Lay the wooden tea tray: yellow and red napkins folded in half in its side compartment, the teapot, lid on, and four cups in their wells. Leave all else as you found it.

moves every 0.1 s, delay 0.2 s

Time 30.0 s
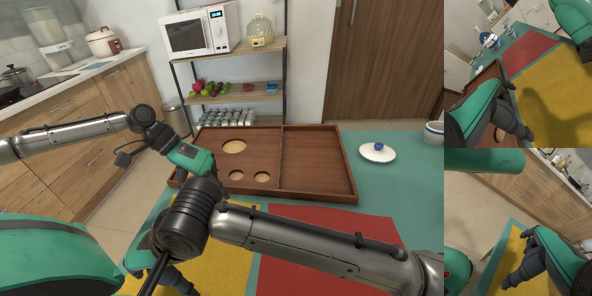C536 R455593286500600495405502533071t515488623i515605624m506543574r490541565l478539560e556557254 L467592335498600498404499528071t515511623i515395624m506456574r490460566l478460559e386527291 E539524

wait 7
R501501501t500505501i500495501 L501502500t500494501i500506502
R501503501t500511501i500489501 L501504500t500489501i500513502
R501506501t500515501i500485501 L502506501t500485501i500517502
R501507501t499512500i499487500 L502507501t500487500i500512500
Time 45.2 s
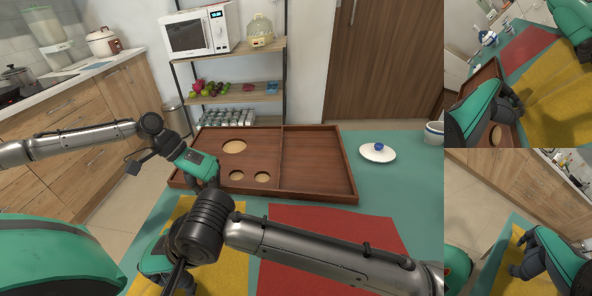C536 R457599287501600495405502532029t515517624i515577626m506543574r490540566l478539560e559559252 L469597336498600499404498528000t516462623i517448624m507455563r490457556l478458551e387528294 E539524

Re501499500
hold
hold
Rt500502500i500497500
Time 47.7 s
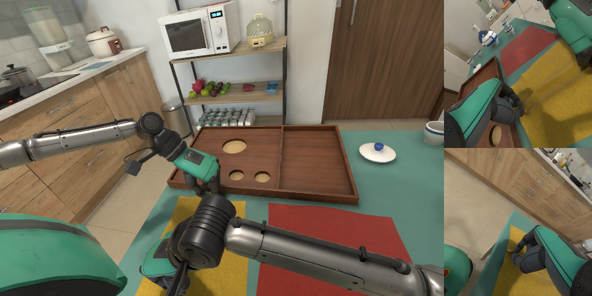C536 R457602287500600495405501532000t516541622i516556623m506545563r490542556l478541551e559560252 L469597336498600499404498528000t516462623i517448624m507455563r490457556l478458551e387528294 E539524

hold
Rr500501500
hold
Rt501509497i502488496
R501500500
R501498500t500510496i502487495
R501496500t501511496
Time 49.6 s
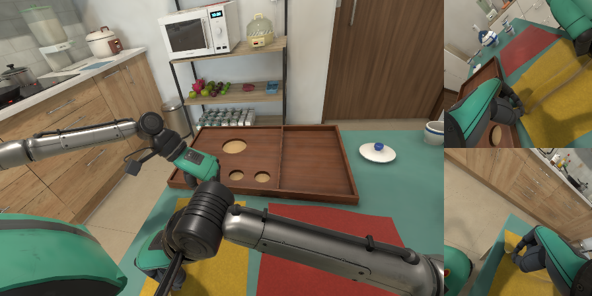C536 R457595287500600495406502533000t517540623i517554624m506545563r490543556l478542551e559557253 L469597336498600499404498528000t516462623i517448624m507455563r490457556l478458551e387528294 E539524

hold
R500491501t501515494i502484493 L501491501
R501481502e502481505 L502480502
R502468503501499500500t500515494e505462508 L503466503501500499500
R503459504e507449507 L505457504
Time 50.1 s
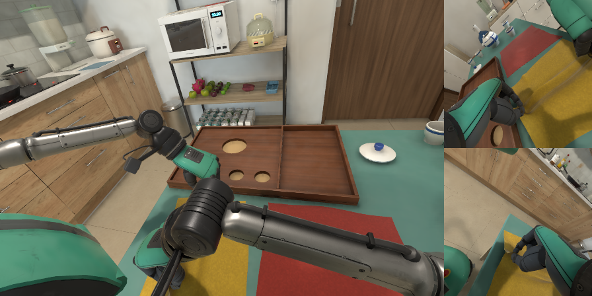C536 R457593287500600495406501533000t517541623i518554625m506545563r490543556l478542551e559557253 L470595337498600499404498528000t516462623i517448624m507455563r490457556l478458551e387528294 E539524

R503453506502500501500e506444504 L506451506501500499500
R505452508502500501500e504443500 L508450509502500499500
R511455514503499500500e505447495 L513453515504500499500
R518460522504498499500e505454492 L518459522505500498500
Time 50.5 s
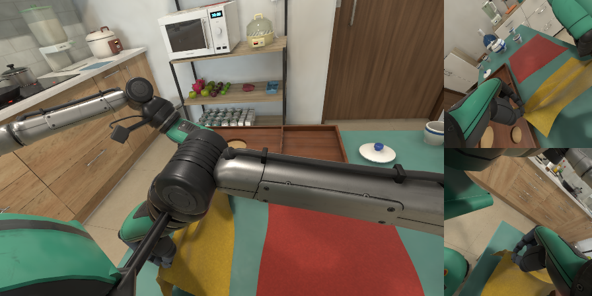C536 R459576290499600497405500533000t517541623i518554625m506545563r490543556l478542551e561538256 L472577339500600501404500528000t516462623i517448624m507455563r490457556l478458551e387528294 E539524

R525472530505498499500e506462490 L525472530507500497500
R530483536506498498500e506477492 L530484536509500497500
R533491540507497498500e506494496 L532491539511500497500
R533495541507497498500e506507499 L532495540511500497500
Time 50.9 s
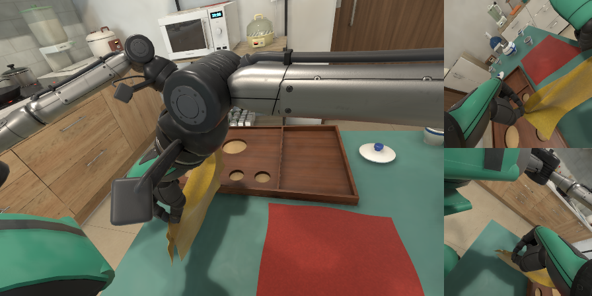C536 R467562300501600504405500530000t517541623i518554625m506545563r490543556l478542551e564518253 L480562350503600509404500528000t516462623i517448624m507455563r490457556l478458551e393532302 E539524

R534498540508497498500e505508500 L532497540512501496500
R534498540508497497500 L533499540512501496500
R534499540508497497500 L532500540512500496500e532506520
R533500540508498498500 L532500540512500496500e531504517
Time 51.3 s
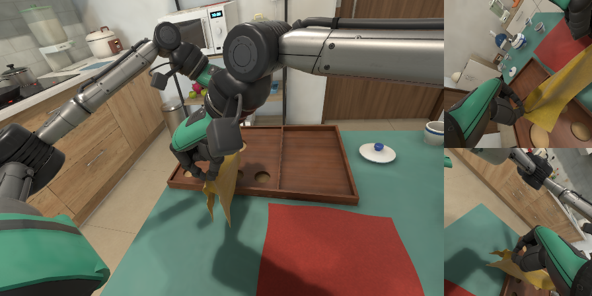C536 R481560318503599514403500526000t517541623i518554625m506545563r490543556l478542551e566518252 L494560367507597524404500529000t516462623i517448624m507455563r490457556l478458551e406538314 E539524

R533501540508498498500 L532500540512500496500e533505516
R533500539508497498500 L532500540512500497500e534504514
R532500537507497498500e491504505 L531501538511500497500e534503511
R529499534507498498500e488499505 L528500535511500497500e532501509
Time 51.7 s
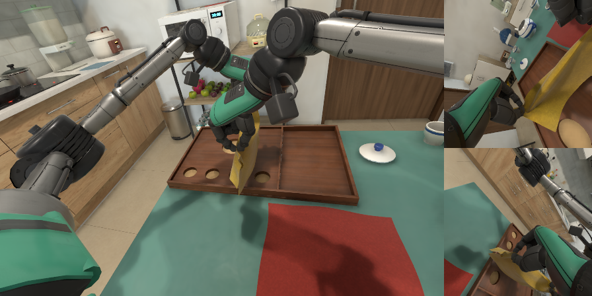C536 R495560335505597525402500522000t517541623i518554625m506545563r490543556l478542551e565522253 L507560384512592538404500529000t516462623i517448624m507455563r490457556l478458551e420540322 E539524

R523499527506499498500e489500504 L521501527509500497500e525501507
R515500518504499499500e491502504 L514500519507500498500
R508500509502499499500 L507501510
L503500504
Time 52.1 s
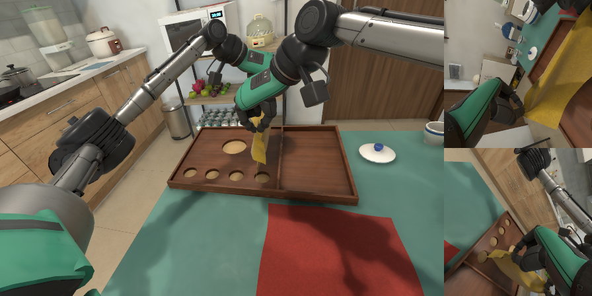C536 R506560349506594533402500519000t517541623i518554625m506545563r490543556l478542551e560524255 L518560398515586548404500530000t516462623i517448624m507455563r490457556l478458551e433541326 E539524

hold
hold
hold
hold
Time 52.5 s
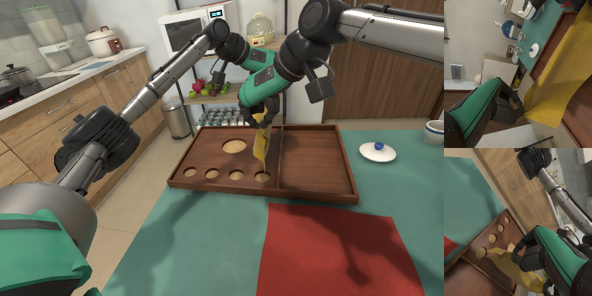C536 R507560350506594534402500518000t517541623i518554625m506545563r490543556l478542551e559524256 L519560399515585550404500529000t516462623i517447624m507455563r490457556l478458551e436541326 E539524

hold
hold
hold
hold
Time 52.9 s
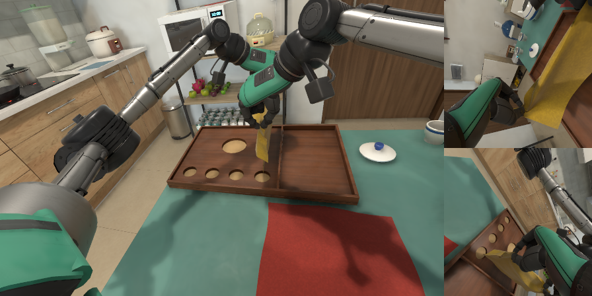C536 R507560350506594534402500518000t517541623i518554625m506545563r490543556l478542551e559524256 L519560399515585551404500529000t516462623i517447624m507455563r490457556l478458551e435541326 E539524

hold
hold
hold
hold
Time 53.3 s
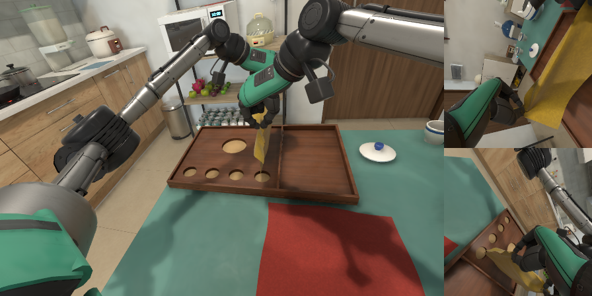C536 R507560350506594534402500518000t517541623i518554625m506545563r490543556l478542551e559524256 L519560399515585551404500529000t516462623i517447624m507455563r490457556l478458551e435541326 E539524

hold
hold
hold
hold
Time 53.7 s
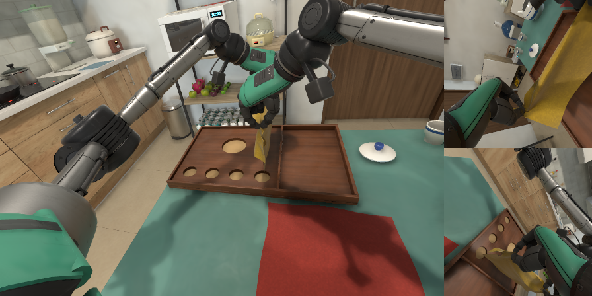C536 R507560350506594534402500518000t517541623i518554625m506545563r490543556l478542551e559524256 L519560399515585551404500529000t516462623i517447624m507455563r490457556l478458551e435541326 E539524

hold
hold
hold
hold
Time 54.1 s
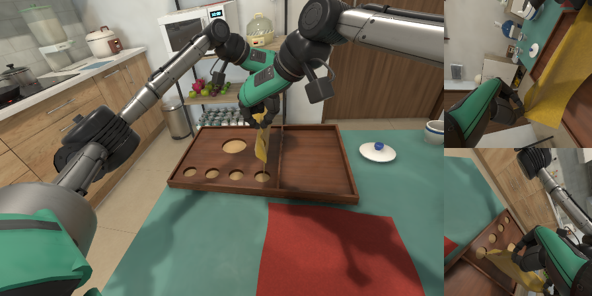C536 R507560350506594534402500518000t517541623i518555625m506545563r490543556l478542551e559524256 L519560399515585551404500529000t516462623i517447624m507455563r490457556l478458551e435541326 E539524

hold
hold
hold
hold
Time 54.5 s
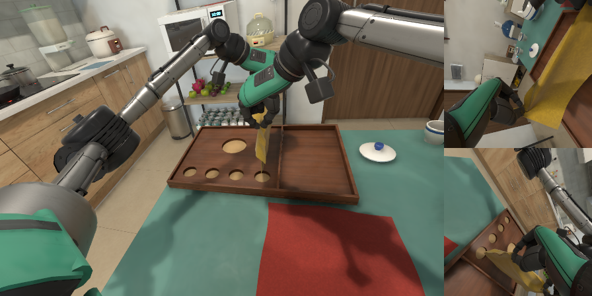C536 R507560350506594534402500518000t517541623i518555625m506545563r490543556l478542551e559524256 L519560399515585551404500529000t516462623i517447624m507455563r490457556l478458551e435541326 E539524

hold
hold
hold
hold
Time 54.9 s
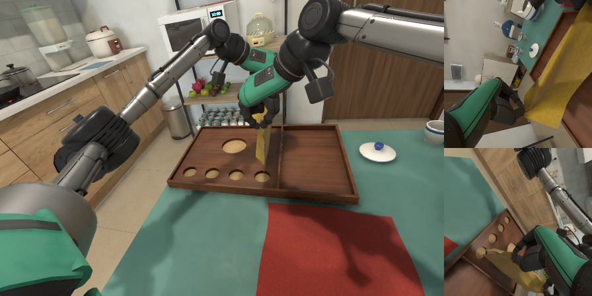C536 R507560350506594534402500518000t517541623i518555625m506545563r490543556l478542551e559524256 L519560399515585551404500529000t516462623i517447624m507455563r490457556l478458551e435541326 E539524

hold
hold
hold
hold
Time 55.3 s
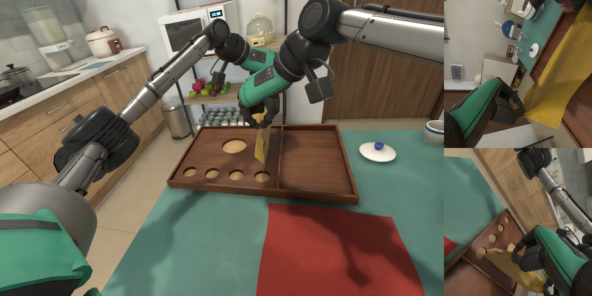C536 R507560350506594534402500518000t517541623i518555625m506545563r490543556l478542551e559524256 L519560399515585551404500529000t516462623i517447624m507455563r490457556l478458551e435541326 E539524

hold
hold
R499509498 L501508499
R500520497 L503517499
R505529495 L508525498
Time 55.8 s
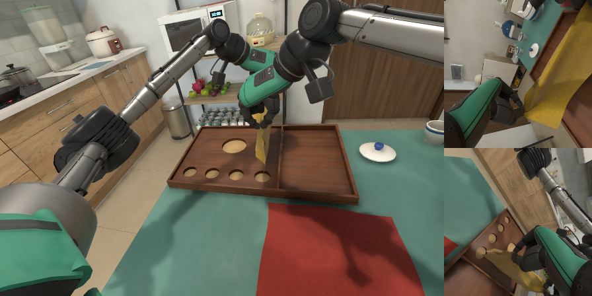C536 R507560350506594534402500518000t517541623i518555625m506545563r490543556l478542551e559524256 L519560399515585551404500529000t516462623i517447624m507455563r490457556l478458551e435541326 E539524

R511531494 L515527496
R521528492501500501500 L523526493
R528522491501500502500 L529522491501501501500
R532520491501500504500e527514486 L531519491502500504500
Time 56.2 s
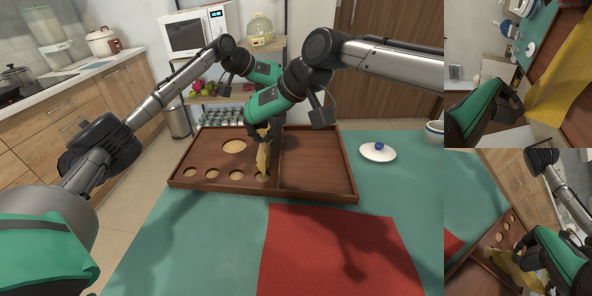C536 R509570348507594534402500518000t517541623i518555625m506545563r490543556l478542551e564529254 L522569399515585550404500529000t516462623i517448624m507455563r490457556l478458551e436544326 E539524

R531521491501500506500e526516484 L529520491502500506500
R531521492502500507500 L528520492502500507500
R530521492502500508500 L527521492502500507500
R529520492501500507500 L527519492502500507500
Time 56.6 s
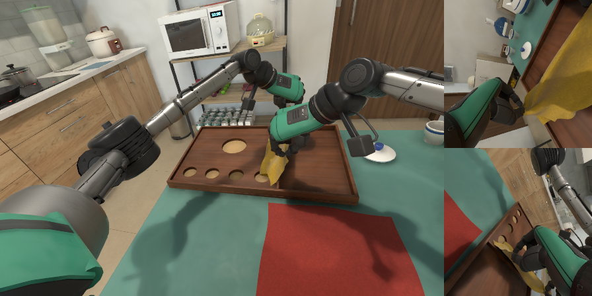C536 R521580345501593536402495518000t517541623i518555625m506545563r490543556l478542551e575536249 L534579396511585552405494530000t516462623i517448624m507455563r490457556l478458551e444547327 E539524

R528519492501500506500 L526519492502500506500e527498498
R527517493501500505500 L525517493502500505500
R525516493501500505500 L523515493502500505500
R524517493501500504500 L523516492501500504500
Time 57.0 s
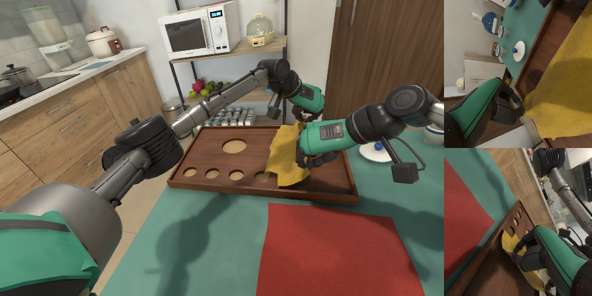C536 R533588342492592538403484518000t517541623i518555625m506545563r490543556l478542551e583545242 L545587393502584554406484529000t516462623i517448624m507455563r490457556l478458551e456547326 E539524

R525516493501500504500 L523516493501500504500
R523514494501500504500 L521514494501500503500
R518511495501500503500e505507493 L518511495502500503500
R510507497 L510506497
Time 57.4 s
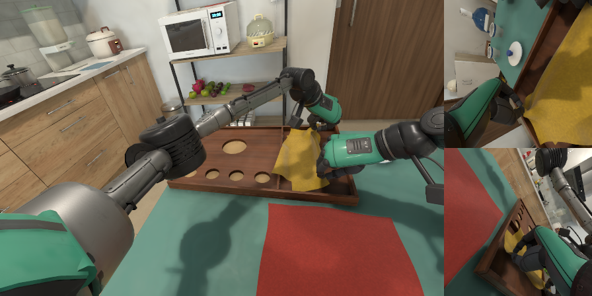C536 R543595340486591540404477517000t517541623i518555625m506545563r490543556l478542551e587552237 L555594390497583555407477529000t516462623i517448624m507455563r490457556l478458551e468548324 E539524

R504502499
hold
hold
hold
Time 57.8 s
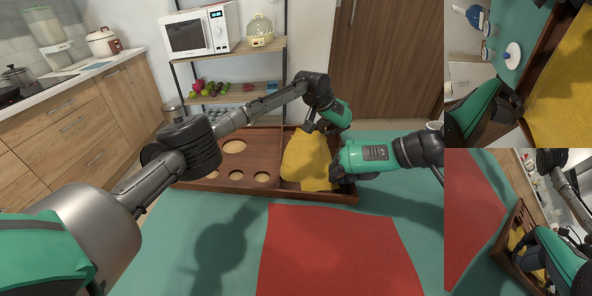C536 R548598338483590541405474517000t517541623i518555625m506545563r490543556l478542551e588554235 L559597389494582556408474529000t516462623i517448624m507455563r490457556l478458551e474548322 E539524

hold
R500499500t500512495i501486494m500500501 L500499500t501487495i502512495m500500501r500501501l500500501
R499498500t499503498i499496497m500499505r500500503l501498502 Lt500496498i500503498m500502503r500500503l500500503
Rt499492501i498506500m500499509r500496506l500499504 Lt500505501i499492501m499501506r500504506l500501505
R500498500t499489502i498509501m500499506r500497508l500498505 L500498500t499509501i498488501m499501506r500502508l501502505
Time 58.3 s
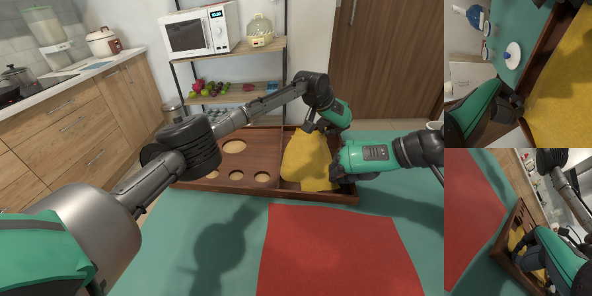C536 R548598338483590540405475517000t517541623i518555625m506545563r490543556l478541551e588554235 L559597389494582556408474529000t516462623i517447624m507455563r490457556l478458551e474548322 E539524

R501495499500500498500t499488502i498510502m500500502 L501495499499500497500t499510502i498488502
R503493499499500495500t499490501i499506501m500500502r500500504l500500502 L503492499498500495500t500506501i499494501m500500502r500500504l500501502
R509492497499500494500t500492501i500502500l501500502 L508491498498500495500m500500502l500500502
R516490496499500496500 L515490496498500496500m500500502
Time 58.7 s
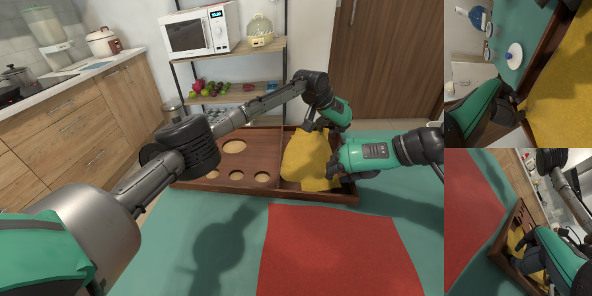C536 R548597338485590540404476517006t515532624i515564626m507544570r490540564l478539556e588553235 L560596389497583556407477529009t515470624i515436625m506456570r490460564l479460557e473548322 E539524

R517482495t500493501m500500502r500500501l501500502 L515482495m500500502
R514472496500500499500t500490501 L511472496m500500502l500501501
R505463498t500497500m500500502e505480499 L505463498m500500502
R499460499t500503500l500500501e503478501 L500459500m500500502
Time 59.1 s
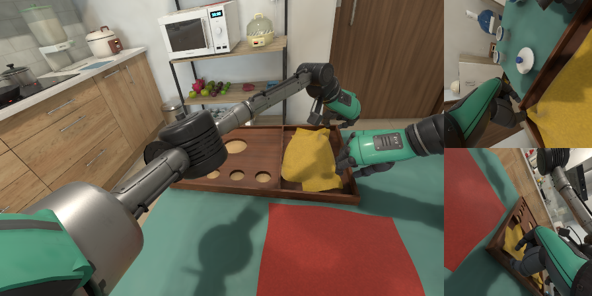C536 R554591337490591539403481517012t515527625i516564625m507544573r490540566l479539558e590549234 L565590387500584554406482529011t515471625i515435625m506456572r490460566l478460558e476546322 E539524

R498465500e502482501 L498466500l501500501
R498476500t500503500 L499477500
R500488500 L500489500t500499500
hold
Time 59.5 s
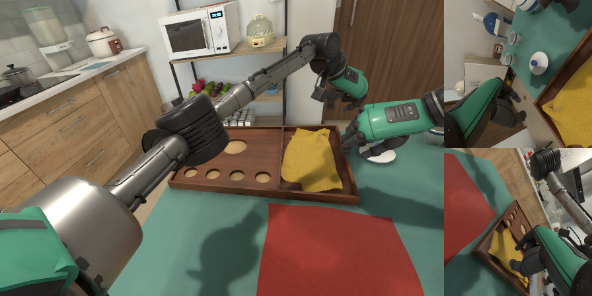C536 R554576337490591540403482517011t515528625i515565625m507544574r490540566l478539559e592542234 L566575387500584554406482529011t515471625i515435625m506457574r490460566l479461560e478540322 E539524

L499499500
hold
hold
hold
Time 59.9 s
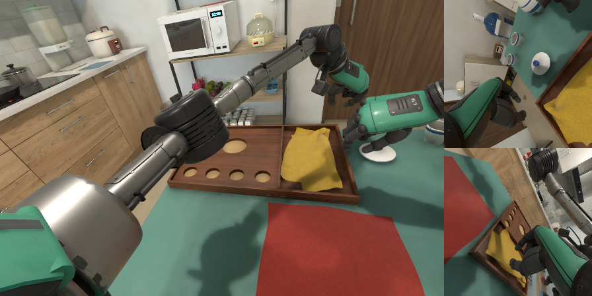C536 R554574337490591539403482517010t515529624i515565625m507544574r490540566l478539560e592540234 L565573387500584554406482529010t515470625i515435625m506457574r490460566l479461560e478538322 E539524

R496502502498501499500t500494500i500506500 L494501501498498500500t500506500i500495500
R491503504496503497500t500489500i500511500 L488503503496494500500t500511500i500489500
R485505506494505495500t500484500i500516500 L479506506493490500500t500516500i500485500
R481506508493506493500t500483500i499517500 L473507508490487500500t500518500i500483500e485500505
R479507509492506492500t500487500 L470508509488486500500t500518500i500483500e484499505
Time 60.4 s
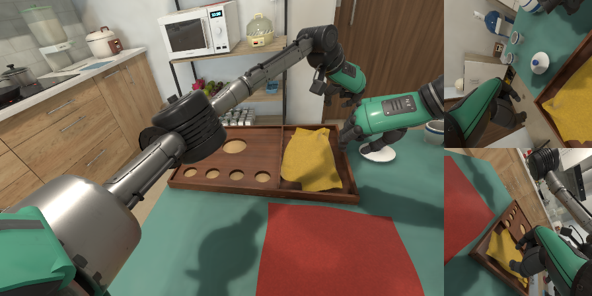C536 R552575337492593537403484519018t515524625i516570625m507544574r490540566l478539560e590539236 L563574388498586551405483526017t515475625i515431625m506456574r490460566l479461560e476539323 E539524

R479507509491507492500 L469508509488485500500t500518500i500482500
R479509508491507492500i500502500 L468510509488485500500t500518499i500485500
R479508509491507491500 L469509510487485500500t500513499i500488499
R478508509491507492500 L468509510487485500500
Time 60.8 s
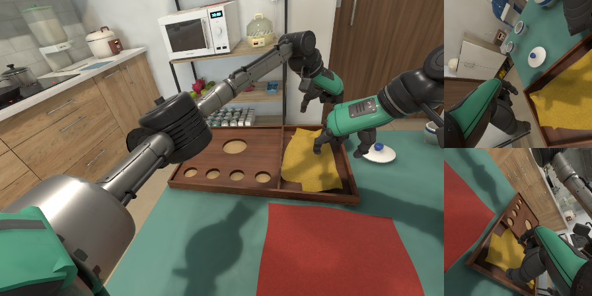C536 R545579340505596526404498529043t515507625i515586625m507544574r490540566l478539560e584535243 L551578391490593536401485509050t515497625i515408626m506456574r490460566l479461560e469539325 E539524

R478508509491507492500 L469509509488485500500
R480510509492506492500 L469510509489485500500
R482512508493505493500 L473512508490487500500
R488515505495504495500 L482516506493492500500
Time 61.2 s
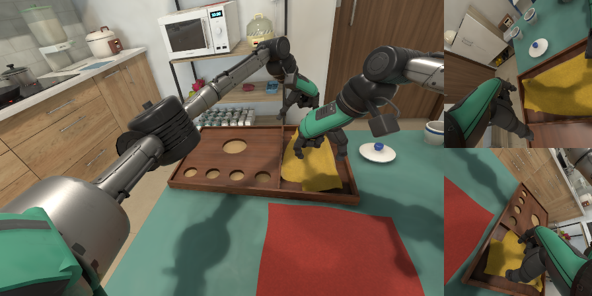C536 R537583344519598511409513538045t515506625i515587626m507544574r490540566l478539560e571531251 L537582394484597516402486489068t515510624i515398625m506456574r490460566l479461560e464541326 E539524

R494517502 L492518502497496501500
R499512500 L498511500499499501500
hold
hold
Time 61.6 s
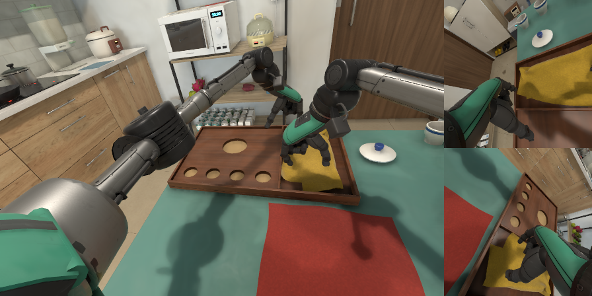C536 R532589345527596503412523542045t515506625i515587626m507544574r490540566l478539560e561533256 L529588395483599504404484478068t515510624i515398625m506456574r490460566l479461560e462543326 E539524

hold
hold
hold
R502506499 L503507498
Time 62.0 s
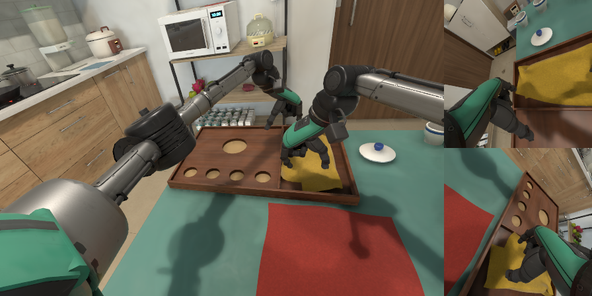C536 R532590346527596503412523542045t515506625i515587626m507544574r490540566l478539560e561534256 L529589395483598504404484478068t515510624i515398625m506456574r490460566l479461560e462543326 E539524

R504512498 L505513496
R504514498 L505515497
R502512499 L503513498
R500510500 L500511499
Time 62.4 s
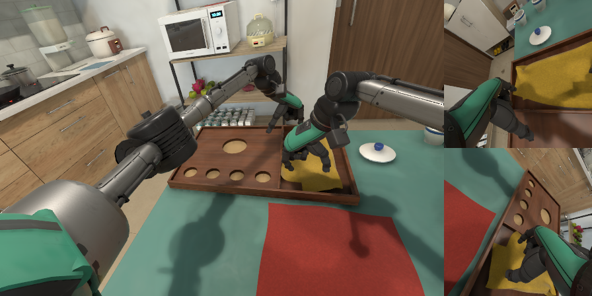C536 R533593345527596503412523542045t515506625i515587626m507544574r490540566l478539560e561535256 L530593395483598504404484478068t515510624i515398625m506456574r490460566l479461560e462545326 E539524

R500509500 L499509500
hold
R500502499 L500502499
Li500497499
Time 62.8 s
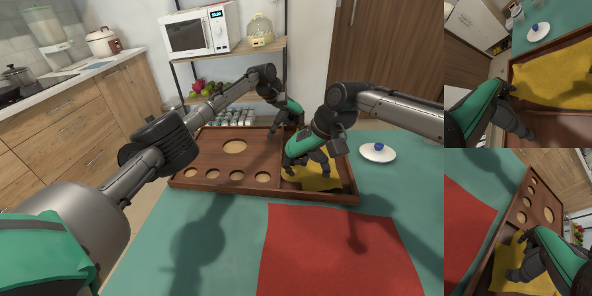C536 R533597345526596503412523542044t515506625i515586625m507544574r490540566l478539560e562537256 L531597395483598504404484478068t515510624i515398625m506456574r490460566l479461560e463547326 E539524

Ri501501500 L500501500
hold
R501502500499500499500 L500502500i501497499
L500503500
Ri501501500 L500503500
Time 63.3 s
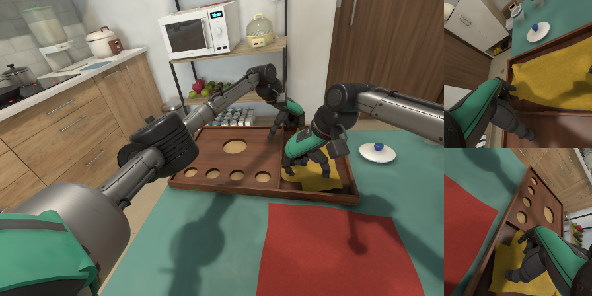C536 R533597345526596504412522542044t515506625i514587625m507544574r490540566l478539560e562538256 L531597394483598504404484478069t515510624i515397625m506456574r490460566l479461560e462547326 E539524

hold
Ri501501500
hold
R501502499 L499503500
R502502496 L496503499
R504502492i501501500 L493503497
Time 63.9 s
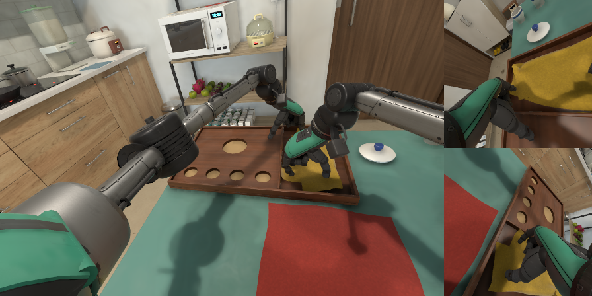C536 R533597345526596503412523542045t515506625i515587625m507544574r490540566l478539560e562538256 L531598395484599504404485478069t515510624i515397625m506456574r490460566l479461560e462547326 E539524

R506502489 L491503495i502498499e484500502
R507503488e517503492 L490502495i502500500
R507503489i502498501e515505492 L489502495
R506501489i502497501e514504493 L490501494i501500500
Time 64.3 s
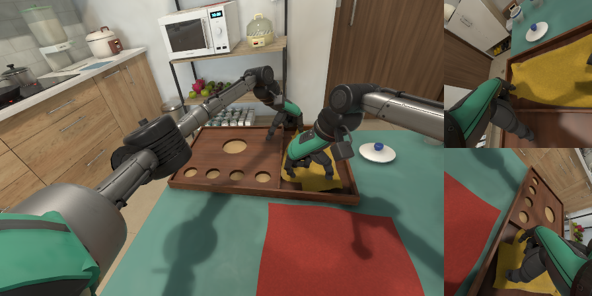C536 R534597343526596504412523542046t515506625i514590625m507544574r490540566l478539560e566537254 L529598393484599504404485478070t515510624i515394623m506456574r490460566l479461560e458548326 E539524

R505494492 L492494496i501500500
R503485495i502496501 L495485498
R501478498i500498500 L498478499i500499500
R500479498i499500500 L499478499i499498499
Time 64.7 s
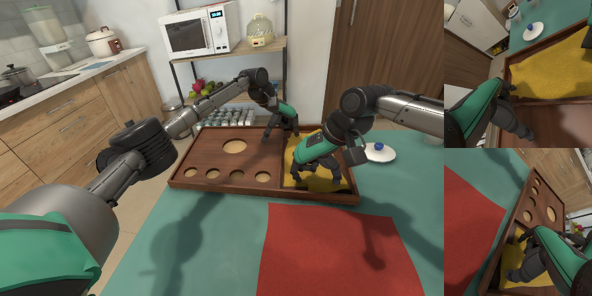C536 R536596339526596503412523542045t515506625i516588626m507544574r490540566l478539560e572538251 L525597391483598504404484478069t515510624i516397625m506456574r490460566l479461560e451548327 E539524

R499487499 L500486500
R500495500
hold
hold
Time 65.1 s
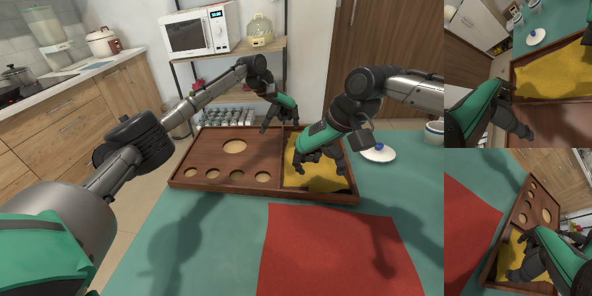C536 R537589338527596503412523542044t515506625i516587626m507544574r490540566l478539560e573535251 L524589391483598504404484478069t515510624i516397624m506456574r490460566l479461560e451545327 E539524

hold
hold
hold
hold
hold
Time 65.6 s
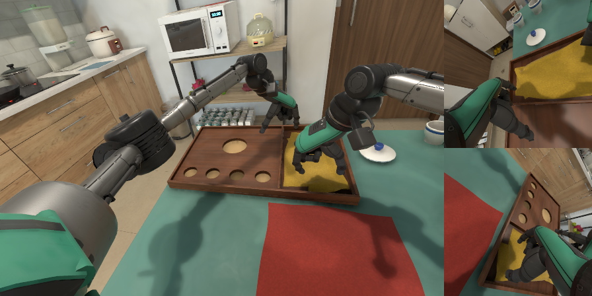C536 R537589338527596503412523542045t515506625i516587626m507544574r490540566l478539560e573534250 L524589391483598504404484478069t515510624i516396624m506456574r490460566l479461560e451545327 E539524

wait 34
R506502496500500499500 L497502493
R513506493499500498500 L495505486
R518510491499500498500 L493508481
R518511491499500498500 L494509481
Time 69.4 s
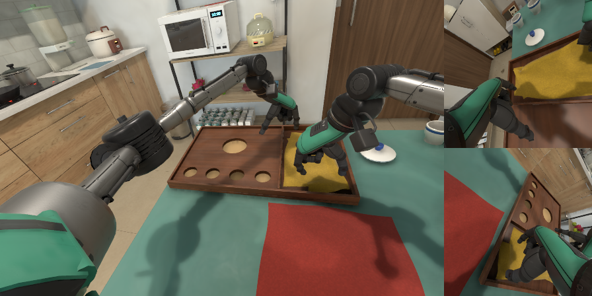C536 R539589337528596503412524542045t515506625i516587626m507544574r490540566l478539560e573535250 L524590389483598504404484478069t515510624i516396624m506456574r490460566l479461560e450545327 E539524

R512511493499500498500 L495511487
R505510497 L498510494
R501510499 L499510499
R501508500 L500508500
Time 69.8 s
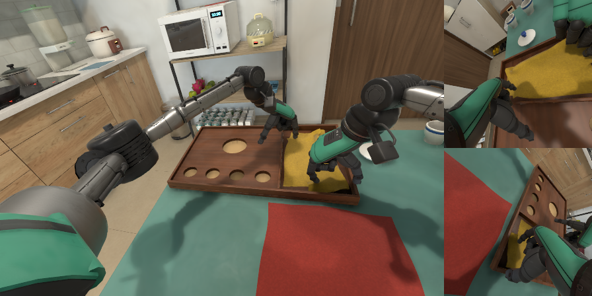C536 R545594334531595501413527541045t515506625i516587626m507544574r490540566l478539560e578536247 L522594383483598504404484478069t515510624i516396624m506456574r490460566l479461560e442548326 E539524

R500505500 L500505500
hold
hold
R501502500
